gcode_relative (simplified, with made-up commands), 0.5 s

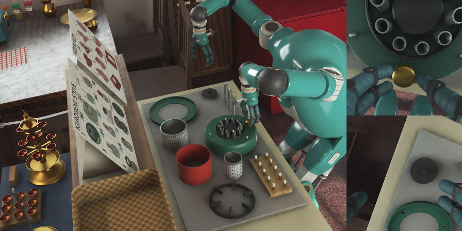R 394 -354 187, 1 -1 -100, -39 92 -1, 93, tips 0 -57 146, 12 52 147, -12 52 147. L 325 66 104, -1 1 -100, 14 -99 -1, 31, tips 0 26 145, 12 -23 148, -12 -22 147. Base. Camera 892 1426 1245, -14 -79 -60, -96 26 -11

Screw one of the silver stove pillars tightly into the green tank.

T1 G91 G1 X-24.6 Y101.2 Z-13.3 A0.1 B0.1 C23.7 S57.1
T1 M100 (thumb) 0.0 12.8 0.2
T1 M100 (index) 0.0 -18.0 0.0
T1 M100 (middle) 0.0 -18.0 0.0
T2 G91 G1 X18.7 Y74.7 Z50.7 A0.0 B0.0 C0.0 S36.1
T2 M100 (index) 0.0 -0.8 -0.7
T2 M100 (middle) 0.0 -1.4 0.0
